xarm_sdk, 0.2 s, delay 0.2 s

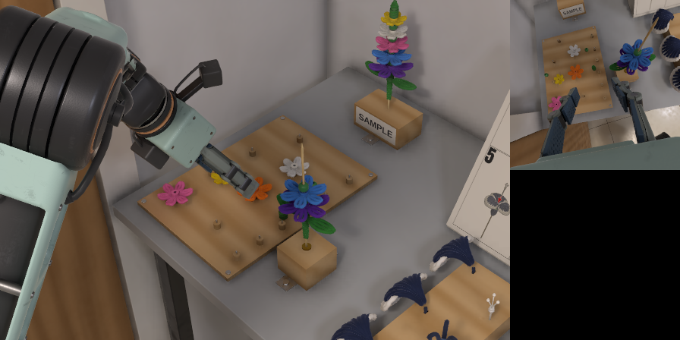R 573 30 160, 49 -18 -85, -33 -94 1, 67. Base. Camera -152 -437 919, 65 38 -66, 46 -89 -6
arm.set_servo_cartesian([573.4, 30.0, 159.7, 179.2, -31.8, -18.8])
arm.set_gripper_position(411)
base.move(0.0, 0.0, 0.0)

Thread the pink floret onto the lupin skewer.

arm.set_servo_cartesian([604.0, 110.9, 105.1, 179.8, -31.7, -20.3])
